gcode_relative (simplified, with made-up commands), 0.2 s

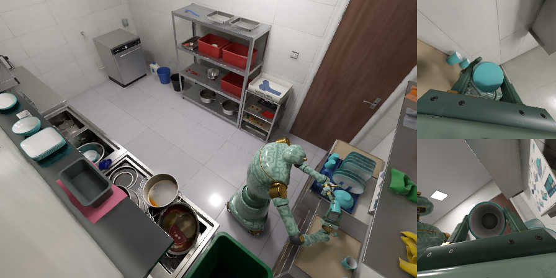R 525 -207 1038, 14 68 72, 98 0 -19, 72. L 521 -151 1040, 29 -95 8, -63 -14 76, 61. Base. Camera -202 -1011 2499, -19 62 -76, 95 30 1

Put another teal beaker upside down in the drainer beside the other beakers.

T1 G91 G1 X0.0 Y0.0 Z0.0 A0.0 B0.0 C0.0 S61.7
T2 G91 G1 X0.0 Y0.0 Z0.0 A0.0 B0.0 C0.0 S50.9
